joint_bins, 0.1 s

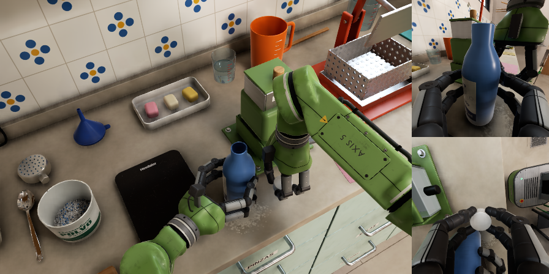R joints -8 15 64 22 136 125 -26, 600 -120 60, 0 0 -100, -99 17 0, 14, tips 19 -14 146, 18 16 145, -18 17 146, -18 -16 145. L joints 0 11 31 41 109 -79 17, 646 -35 85, 38 -92 -11, -93 -38 0, 58, tips 18 38 146, 18 -36 146, -18 -36 146, -18 38 146. Torso joints 747. Camera 292 177 694, 60 -26 -75, -46 -88 -7

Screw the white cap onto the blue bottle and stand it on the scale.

128 129 134 125 124 135 124 0 128 128 128 128 128 128 128 128 128 128 128 128 128 128 128 128 128 128 128 89 128 128 128 128 128 128 128 128 128 128 128 128 128
